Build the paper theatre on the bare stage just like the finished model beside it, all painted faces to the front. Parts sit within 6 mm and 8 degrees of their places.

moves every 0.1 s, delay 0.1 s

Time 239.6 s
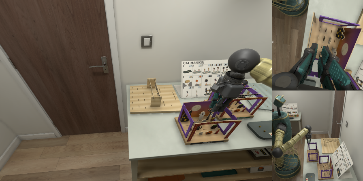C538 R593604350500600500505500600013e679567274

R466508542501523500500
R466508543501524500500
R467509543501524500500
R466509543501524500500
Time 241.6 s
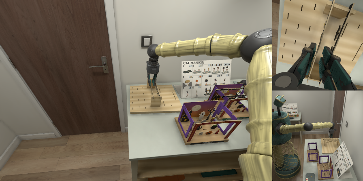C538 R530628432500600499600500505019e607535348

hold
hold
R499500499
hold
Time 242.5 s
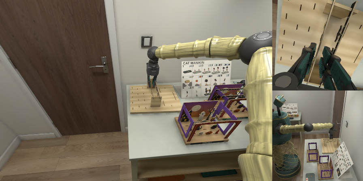C538 R530629432500600500600500505019e608536348

R500500500
R500501500
R499505500
R499509500
R500513500
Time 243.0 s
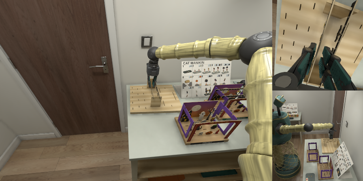C538 R530630432500600500600500505019e607536348

R500516500
R499514500
R499508500
R500503500
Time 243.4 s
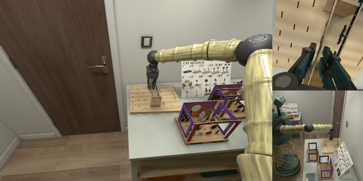C538 R530636432500600500600500505019e607538349

R500501499500500500481
hold
hold
hold
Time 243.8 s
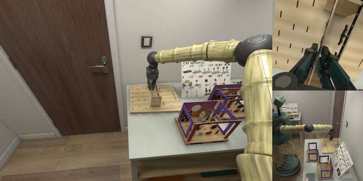C538 R530637432500600500600500505002e607539349

R500498500
R500492500e503501499
R499484500
R499473500
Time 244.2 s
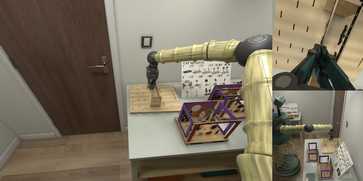C538 R530635432500600500600500505002e608538349

R500465498500499500500
R507464492500497500500e512485488
R517470484500495500500e523490484
R528478475500488500500e534493478
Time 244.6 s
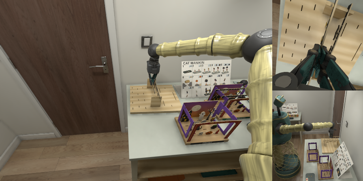C538 R533621430500600500600500508002e613532344

R534485469499480500500e541497473
R537489465499475500500e544501471
R538489464499473500500e544504469
R537489465499472499500e543507468
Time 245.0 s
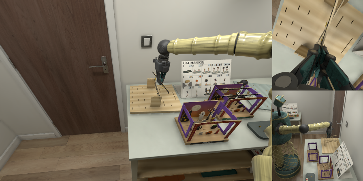C538 R547615416500600501593500537002e632532331

R538490465499471499500
R538490464499471500500
R538490464499472500500
R538491464499472499500e538518463
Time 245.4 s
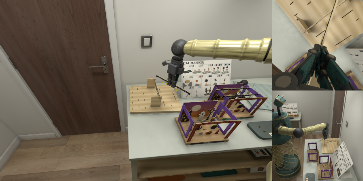C538 R563610401499600501570500572002e650536315

R538493464499471499500e536522463
R538494464499471499500e535524461
R538494464499471500500
R538494464499471500500
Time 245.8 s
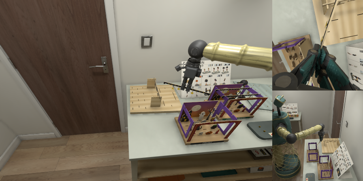C538 R580607386500600501534499594002e666547298

R537495465499472499500
R536502466499477499500
R533511469499483499500
R523522478499490499500
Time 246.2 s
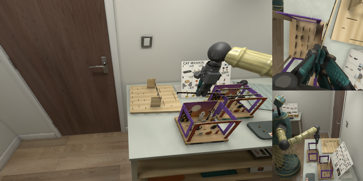C538 R595607371499600501498499600002e677561280

R511530489
R503529497499499499500
R500522499
R499512499
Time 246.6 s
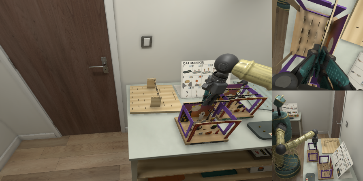C538 R600619367500600500491500600002e678567276

R499506499
hold
hold
hold
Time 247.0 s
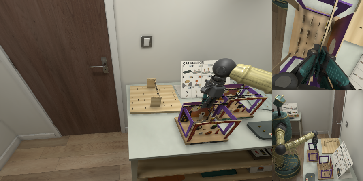C538 R600621367500600500491500600002e678567276

hold
hold
hold
R499499500
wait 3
R500500500
R500502500500499500500
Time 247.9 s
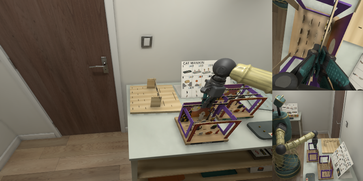C538 R600621367500600500491500600002e678567277

R500504500
R500505500
R499505500
R499504499
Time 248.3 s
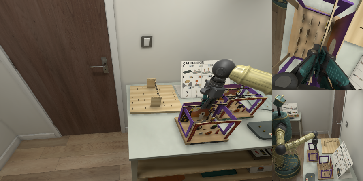C538 R600623367500600500490500600002e678568277

R499504499
R500504500
R500505500
R499505500
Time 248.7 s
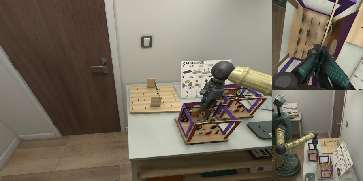C538 R600625367500600500490500600002e679568277

hold
R499500500
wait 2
R500500499500500500510
R499500499500500500507
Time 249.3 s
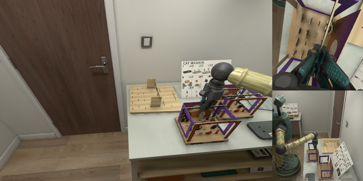C538 R600626367500600500490500600002e679568277

hold
hold
R500495500
R500486500
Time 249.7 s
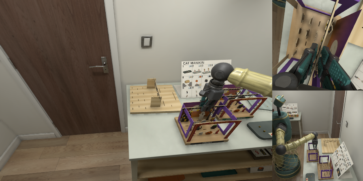C538 R600626367500600500490500600013e679568276

R499475500
R498465501
R491463508500503500500
R481470519500508500500e487474526
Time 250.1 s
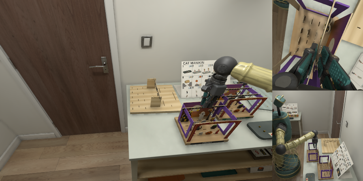C538 R600615368500600500491500600013e677564278

R471483531500516500500
R465497538500524500500
R463505539500530500500
R463508540500533500500
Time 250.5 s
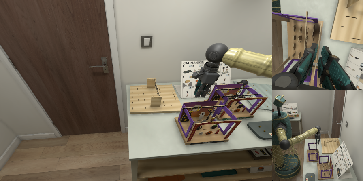C538 R588609381500600500518500598013e667548296

R463509541501533500506e465474545
R463509541501533500500e465481543
R463509540501533500500e462482542
R463509540501533500500e461485540
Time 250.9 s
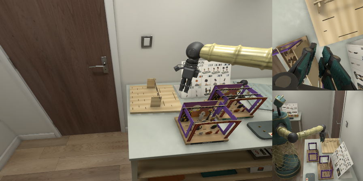C538 R572613399500600499563501578019e651538315

R463509540501532500500
R463509540501533500500
R463509540502532500500e457493535
R463509540502531500500
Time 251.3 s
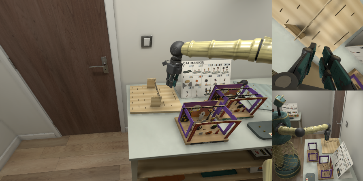C538 R556616416500600499592500539019e632533332

R467513537501526500500
R471519532501519500500
R480523522501511500500e475511520
R490522511
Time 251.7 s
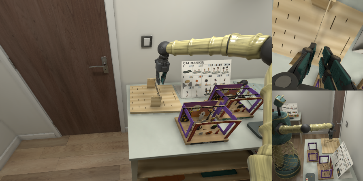C538 R543623431500600499600500507019e615535343

R499516503
R501507500
hold
hold
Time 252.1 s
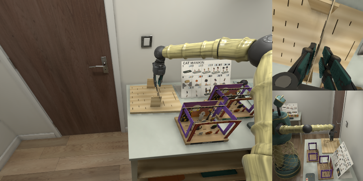C538 R541629433500600499600500505019e614537345

hold
R500505499
R500510499
R499515500
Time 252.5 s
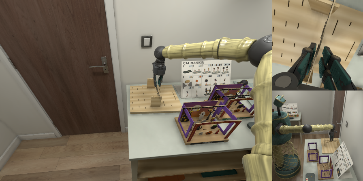C538 R541630432500600500600500505019e614537345

R499516500500501500500
R500514499
R500510499e502507501
hold
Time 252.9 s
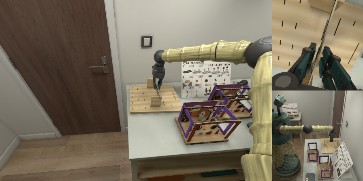C538 R541636432500600500600500504019e614540346

R500501500500500500481
hold
hold
hold
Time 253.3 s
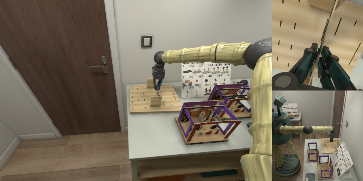C538 R541637432500600500600500504003e614540346

R500498500
R500492500
R499483499
R499471499
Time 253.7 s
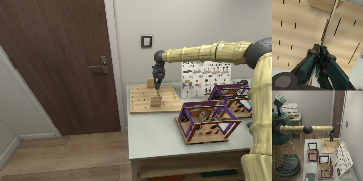C538 R541632432500600500600500504003e614538345

R501463498500499500500e505486492
R507463489500497500500e514487487
R515470478500494500500e524488480
R524477468500487500500e534490473
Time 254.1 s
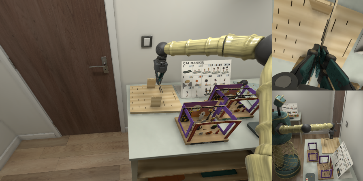C538 R545619428500600501600500509003e621532339

R529482461499480500500e541497469
R531484457499476500500e544502466
R531486457499474500500e543505465
R532487456499472499500e542508464
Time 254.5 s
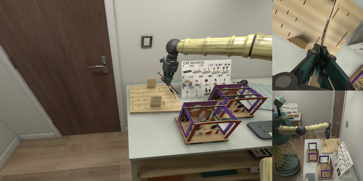C538 R557612410499600501591500541003e639532325

R532490456499472499500e540511463
R532493456499472499500e539516462
R533495455498472500500e539520460
R533496455498472500500e537523459
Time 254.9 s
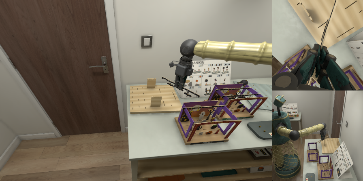C538 R571608392500600501567499574003e657539308

R532497455499471500500e535527458
R532497455499471499500e533530457
R532496456499472499500e530534457
R533496456499472499500
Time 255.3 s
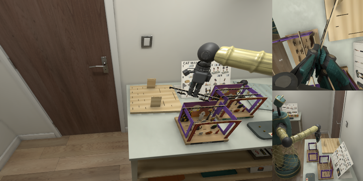C538 R585607373500600501530499595003e672553289

R532497456499472499500
R531502456499476499500
R529508459498481499500
R521520471498488500500
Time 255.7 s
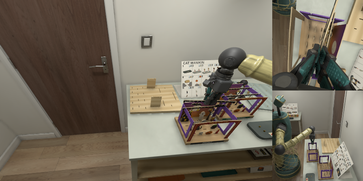C538 R599608354500600501495499600003e681572270

R512530484
R504530493499499499500
R500523497
R500512500
